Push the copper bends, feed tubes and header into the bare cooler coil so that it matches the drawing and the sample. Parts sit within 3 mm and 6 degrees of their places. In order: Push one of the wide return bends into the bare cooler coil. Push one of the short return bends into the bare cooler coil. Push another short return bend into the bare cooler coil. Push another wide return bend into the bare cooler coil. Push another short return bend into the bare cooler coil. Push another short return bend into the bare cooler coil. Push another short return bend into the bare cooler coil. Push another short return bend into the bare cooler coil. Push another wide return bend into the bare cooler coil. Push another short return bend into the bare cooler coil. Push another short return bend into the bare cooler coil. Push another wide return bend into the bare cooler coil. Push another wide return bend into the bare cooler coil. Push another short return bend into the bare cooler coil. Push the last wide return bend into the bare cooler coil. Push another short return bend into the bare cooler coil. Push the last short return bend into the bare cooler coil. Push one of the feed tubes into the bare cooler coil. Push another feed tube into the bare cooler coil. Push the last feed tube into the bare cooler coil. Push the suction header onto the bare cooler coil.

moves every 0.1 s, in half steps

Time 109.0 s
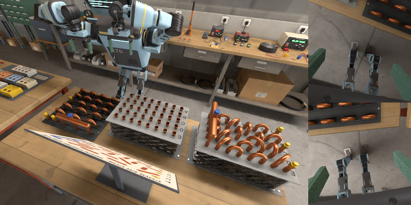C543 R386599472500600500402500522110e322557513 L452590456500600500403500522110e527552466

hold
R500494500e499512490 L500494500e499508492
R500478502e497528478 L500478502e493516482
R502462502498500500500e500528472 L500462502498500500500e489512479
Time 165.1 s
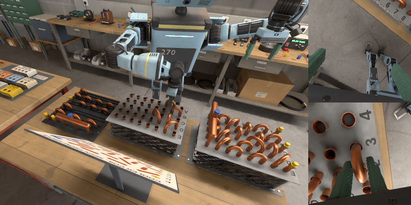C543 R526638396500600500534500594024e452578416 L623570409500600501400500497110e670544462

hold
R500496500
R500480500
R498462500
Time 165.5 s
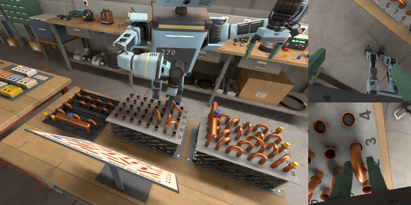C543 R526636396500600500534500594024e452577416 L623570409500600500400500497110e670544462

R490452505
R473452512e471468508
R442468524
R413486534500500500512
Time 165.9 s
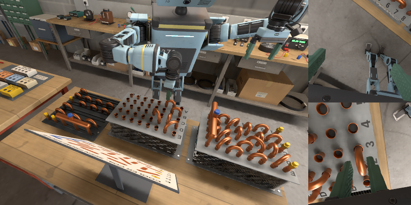C543 R520627399500600500534500594024e445571418 L624570409500600500400500497110e670543462

R399498541
R397502541
R397506541
R399508543
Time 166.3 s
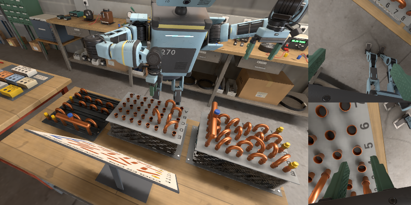C543 R497627408500600499534500594036e424572430 L623570409500600500400500497110e670544462

R399510543e412498580
R399514541
R399518541
R399522541
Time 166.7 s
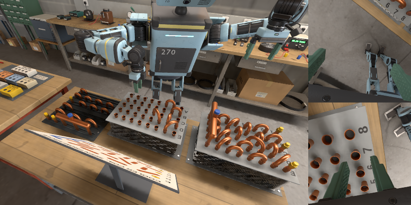C543 R476630418500600500534500594036e406572449 L623570409500600500400500497110e670543462

R401524539
R401524541
R401526541
R401526541
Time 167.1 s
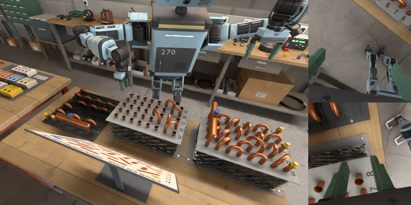C543 R457634426500600500534500594036e394573474 L623570409500600500400500497110e670543462

R401526541
R401524541
R399526539e495490606
R399526539e504494596
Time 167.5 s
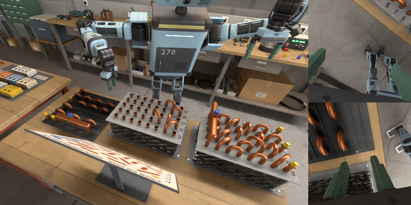C543 R432641436500600500534500594036e391570499 L623570409500600500400500497110e670544462

R401526541
R401526541
R401524541
R401524541500498502500e514492557
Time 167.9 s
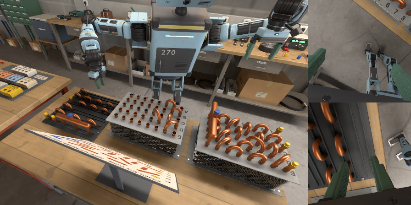C543 R411646445501600500534500594036e394567516 L623570409500600500400500497110e670544462

R401526541e513496547
R401526539e511498539
R401526541e510498531
R403526540e507500520
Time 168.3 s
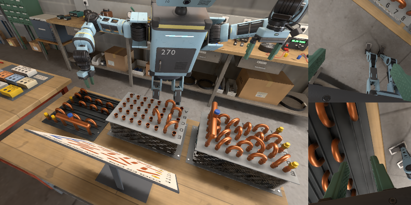C543 R389652454500600500533500594036e396567524 L623570409500600501400500497110e670544462

R411526536e503500510
R426528531e500502500
R453530519e498506496
R480530507
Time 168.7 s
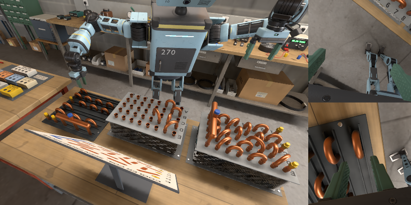C543 R374658461500600500533500594036e396568525 L623570409500600500400500497110e670544462

R494520502
hold
hold
hold
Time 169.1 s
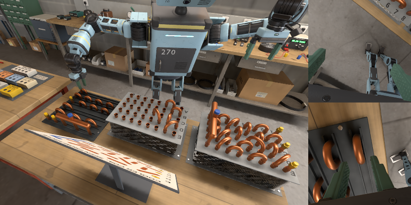C543 R373661461500600500533500594036e396568524 L623570409500600500400500497110e670543462

R500512500
R498526502
R494536502500502500500
R494540502
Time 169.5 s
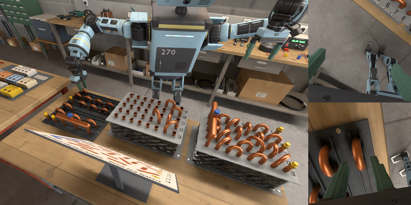C543 R372667462500600500534500594036e395569522 L623570409500600500400500497110e670543462

R496534502
R496526502
R498514502
hold
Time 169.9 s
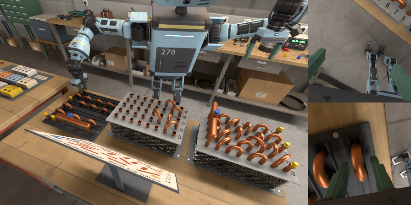C543 R372671462500600500534500594036e394570518 L623570409500600500400500497110e670543462

hold
R500500500500500500464
hold
hold
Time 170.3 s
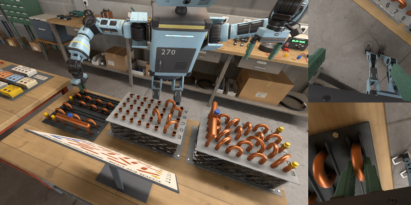C543 R372671462500600500534500594015e394570518 L623570409500600500400500497110e670543462

hold
R500496500
R500480500e505502516
R504460498
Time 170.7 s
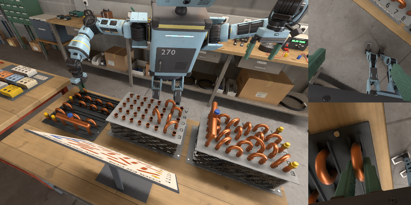C543 R372668462500600500534500594014e395570520 L623570409500600501400500497110e670544462

R525444488
R548436473500498500500
R569444463500492500500
R583460455500486498500e498500496
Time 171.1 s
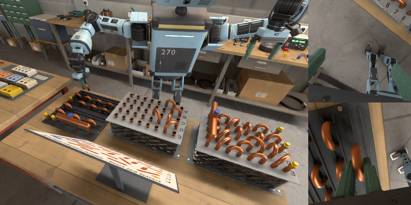C543 R383656456499600500530500595014e396567523 L623570409500600500400500497110e670544462

R589468452500480498500
R590468450500472500500
R589470452500468500500
R589470452500466498500
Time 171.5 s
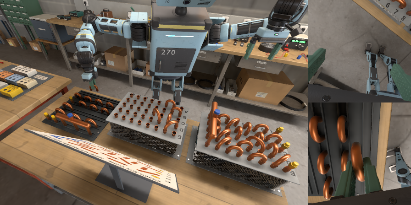C543 R403649445500600500510500600014e394567517 L623570409500600500400500497110e670544462

R589468452500466498500e490516447
R590468450500466500500
R590468450500466500500
R591470452500466500500
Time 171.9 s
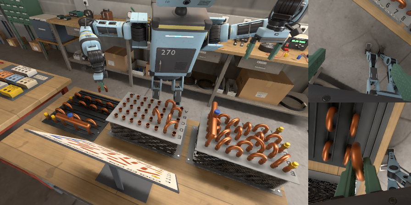C543 R422642434500600500484500599014e392570504 L623570409500600500400500497110e670544462

R589470452500466500500
R589468452500466500500
R591468452500466498500
R591470452500466498500
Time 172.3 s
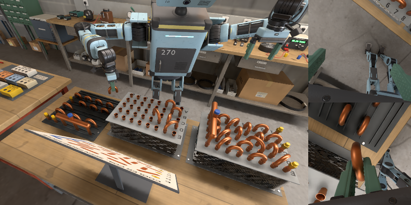C543 R442636424500600500459500591014e392572485 L623570409500600500400500497110e670544462

R590470450500466500500e523500395
R590468450500466500500
R589466452500466500500
R589470454500466498500
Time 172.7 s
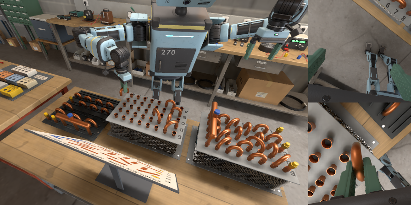C543 R461629413500600500437500578014e399572462 L623570409500600501400500497110e670544462

R589468452500466500500
R589468452500466500500
R589468452498466500500e568484414
R589470452498466500500e569480422
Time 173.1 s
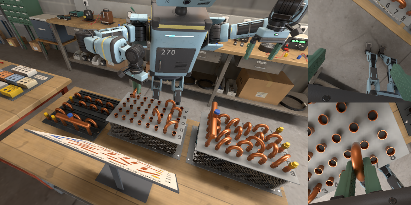C543 R480622402500600500419500559014e412570441 L623570409500600500400500497110e670544462

R589468452500466498500
R589470452500468498500
R590468450498472500500
R589476454500478500500
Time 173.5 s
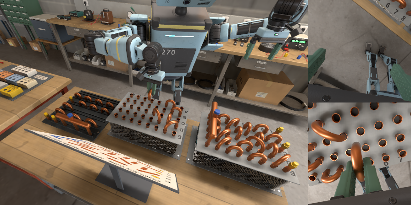C543 R500615391500600500408500539014e429567426 L623570409500600500400500497110e670544462

R587502456500486500500
R577530457498492500500
R552556471
R527568484
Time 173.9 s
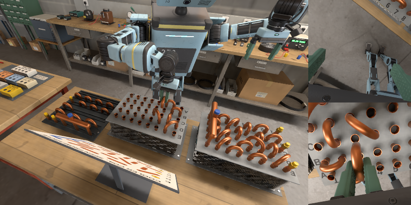C543 R513621384500600500406499534014e445569418 L624570409500600500400500497110e670544462

R508560495
R500542500
R500522500
hold
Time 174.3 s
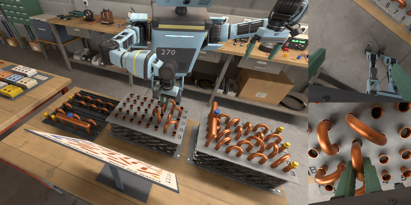C543 R515631383500600500406500534014e446574418 L623570409500600500400500497110e670544462

hold
hold
R498508502
R498514502e498500500
R498516500
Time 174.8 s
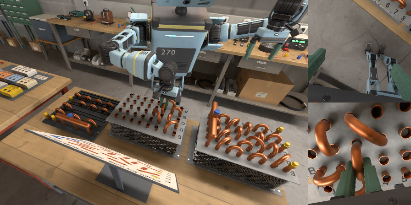C543 R514632383500600500406500534014e446574418 L623570409500600501400500497110e670544462

R500512500
R500512500
R500514500
R500518500
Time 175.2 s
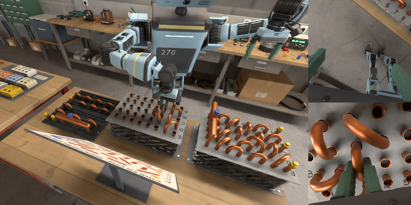C543 R514635383500600500406500534014e446575418 L623570409500600500400500497110e670544462

R500518500
R500512500
R500508500
hold
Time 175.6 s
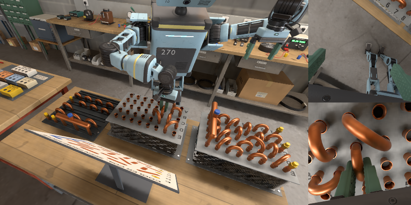C543 R514637383500600500406500534014e446576418 L623570409500600500400500497110e670544462

hold
R500508500500500500510
hold
hold
hold
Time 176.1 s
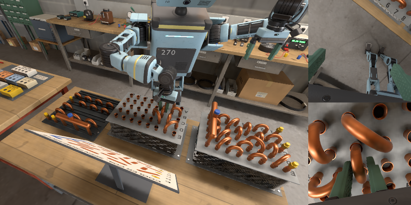C543 R514638383500600500406500534024e447577418 L623570408500600501400500497110e670544462

R500496500
R500480500
R500462500
R496448502
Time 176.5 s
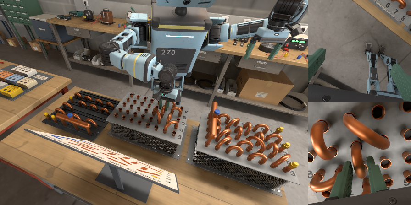C543 R514635383500600500406500534024e446575418 L623570409500600500400500497110e670544462

R487442507500502500512
R459448519500508500500
R432462533502516500500
R423478537502526500500
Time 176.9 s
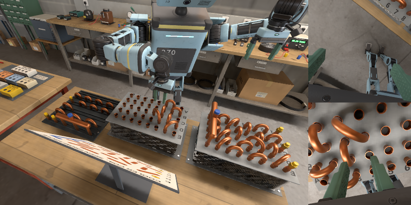C543 R508624386500600499408500538036e438570421 L624570409500600500400500497110e670544462

R430492533500532500500
R436500532500536500500
R440502530502536500500
R440504530502536500500e449496541
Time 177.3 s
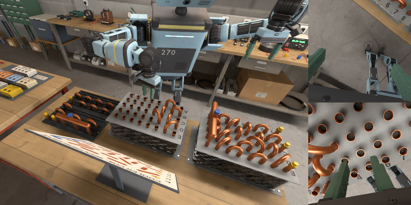C543 R493622394500600499420501559036e424570430 L623570409500600500400500497110e670544462

R440508530500536500500e449496545
R440510528500536500500
R440512528502536500500
R440514528502536500500
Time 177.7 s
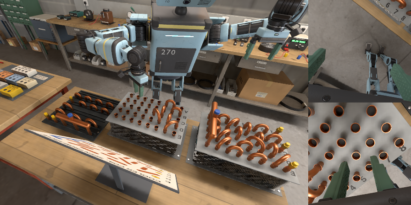C543 R479624401500600500441500581036e413570440 L623570409500600500400500497110e670544462

R442518528500536500500
R442520528500536500500
R442522528500536500500
R444526528500536500500
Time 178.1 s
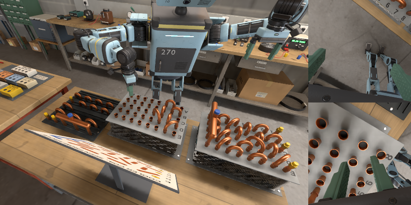C543 R468627407501600500463500593036e404572452 L623570409500600500400500497110e670544462

R446528526500536500500
R446532526502536500500
R446534526502536500500
R448534525500536500500
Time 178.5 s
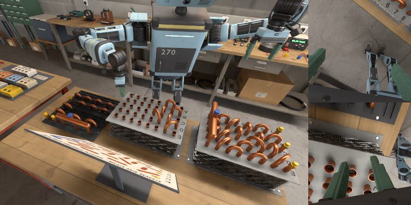C543 R454635413501600500493500600036e398574465 L623570409500600500400500497110e670544462

R448534525500536502500
R448536527500536502500
R446538526500534500500
R440544528500532500500
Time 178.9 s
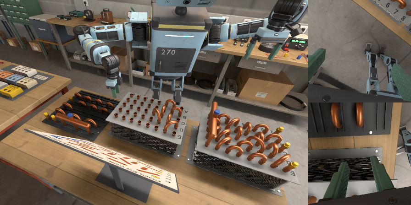C543 R443643419500600500519500598036e394574476 L623570409500600500400500497110e670544462

R436552530500530500500
R444560528500520500500
R459564519
R477554510
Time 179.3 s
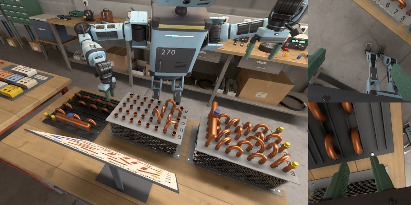C543 R432653425500600500534500594036e392574485 L623570409500600500400500497110e670544462

R492538503
R500520500
hold
R500500500
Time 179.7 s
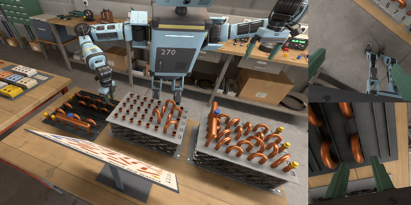C543 R430660425500600500534500594036e392575484 L623570409500600500400500497110e670544462

hold
R500502500
R498514500
R494528500
R492536501
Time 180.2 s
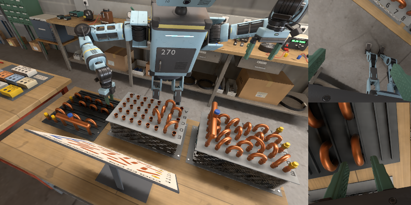C543 R430663425500600500534500594036e392576483 L623570409500600500400500497110e670544462

R490540503500502500500
R490536501
R494528500
R498514500
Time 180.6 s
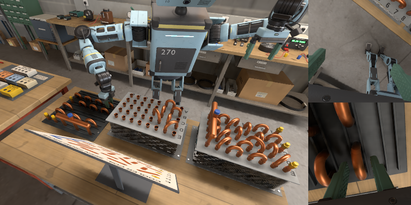C543 R428670426500600500534500594036e393577481 L623570409500600500400500497110e670544462

hold
hold
R500500500500500500464
hold
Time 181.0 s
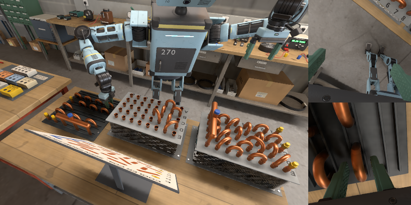C543 R428672426500600500534500594036e393577481 L623570409500600500400500497110e670544462

hold
hold
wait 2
R500498500
R500480500
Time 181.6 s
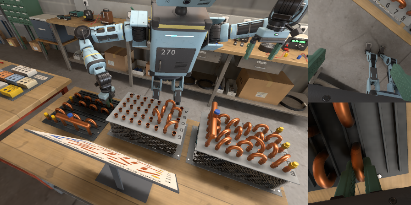C543 R428671426500600500534500594014e393577481 L623570409500600500400500497110e670544462

R502456498
R511430491
R521410479
R534404468
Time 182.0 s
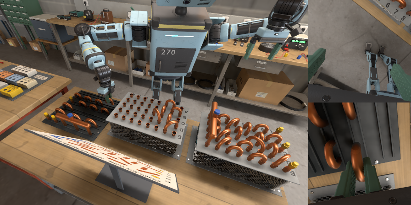C543 R429660424500600500535501594014e392575484 L623570409500600500400500497110e670544462

R545408461
R551414453e510492447
R554418449
R560424442
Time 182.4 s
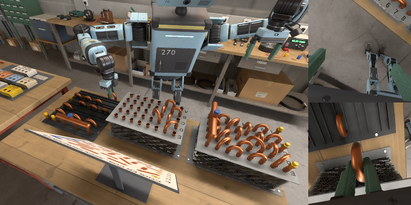C543 R440638414500600500535500594014e394573474 L623570409500600501400500497110e670544462

R568436438
R573452433
R577464427
R579478425
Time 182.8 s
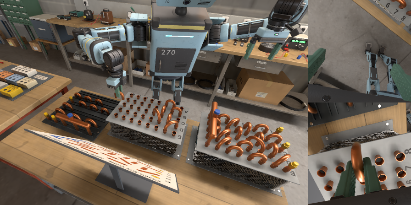C543 R456627399500600500535500594014e403572454 L623570409500600500400500497110e670544462

R581488425
R581496427e570494417
R583500425
R581500425
